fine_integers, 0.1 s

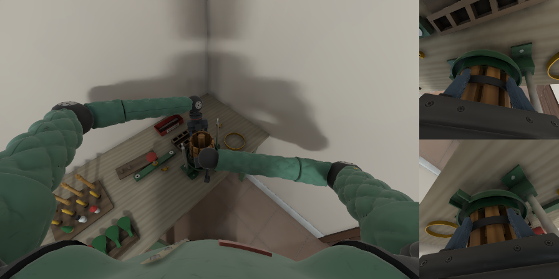R 573 24 106, 43 10 -90, -23 97 -1, 69. L 718 58 108, -44 -10 -89, 23 -97 0, 71. Base. Head 0 52. Camera 139 0 863, 61 0 -79, 0 -100 0
57317,2379,10587,-3175,26631,652,6938,71797,5824,10768,29861,3507,-7173,7068,0,0,0,6,9063

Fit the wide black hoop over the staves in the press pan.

58168,2488,10491,-3139,26447,730,6782,70989,5492,10446,29714,3482,-7439,6879,0,-1,-5,1,9041
